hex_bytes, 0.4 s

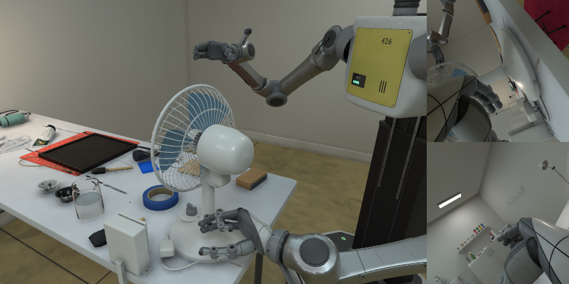R 6 110 1025, -6 9 -99, -98 -19 4, 104, tips 9 -10 133, 25 112 135, 7 113 135, -11 113 131. L -18 444 511, -98 18 -1, 3 10 -99, 56, tips 13 -15 134, 25 -86 135, 7 -87 135, -11 -43 71. Camera 539, 0 39 92, 100 1 0

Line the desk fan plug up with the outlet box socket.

7FB8057FA8008008000008008008008008008008008008008008008008EE784A277CB8BC62F767800800800800800800800800800800800800
